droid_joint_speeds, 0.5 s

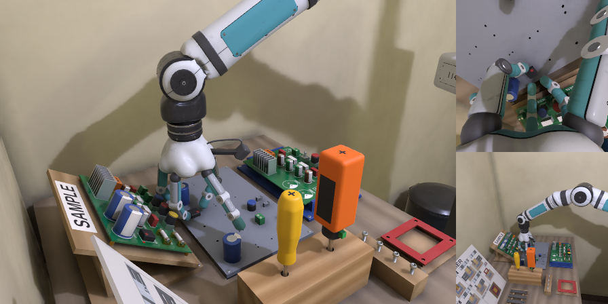R joints -3 66 57 0 57 -17, 761 42 22, 0 0 -100, 94 35 0, 31, tips 0 -23 147, 112 -37 129, 14 19 147, -14 19 147, -111 -36 131. Torso joints 714. Base. Camera 790 604 420, -16 -88 -45, -98 19 -3

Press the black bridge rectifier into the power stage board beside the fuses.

[0.00, 0.03, -0.01, 0.00, -0.01, 0.00, 0.83, 0.000, 0.007, 0.000, 0.000, 0.000, 0.000, -0.005, -0.006, -0.001, 0.004, -0.005, 0.000, 0.002, 0.000, 0.002, 0.000, 0.000, 0.000, 0.000]
